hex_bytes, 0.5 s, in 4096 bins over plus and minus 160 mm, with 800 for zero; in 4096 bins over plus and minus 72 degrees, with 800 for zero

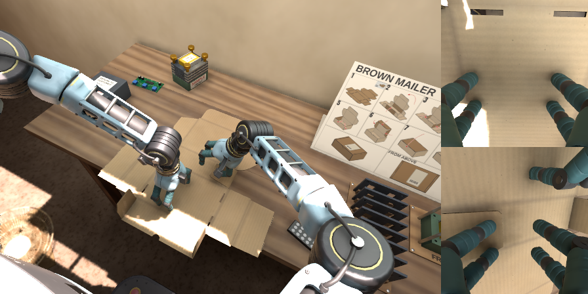R 11 626 397, -41 89 20, -81 -45 38, 40, tips 18 -28 131, 19 28 131, -19 28 131, -19 -28 131. L -102 655 316, 0 100 0, 43 0 90, 80, tips 19 48 131, 19 -48 131, -19 -48 131, -19 48 131. Base. Camera 1512, 4 81 59, 100 -5 0

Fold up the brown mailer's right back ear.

96D60C66FA098097FFA3380080080080080080080080080080080080080080481D8008008004AC8007FA80C8008017EC8008008008008197FA800800800
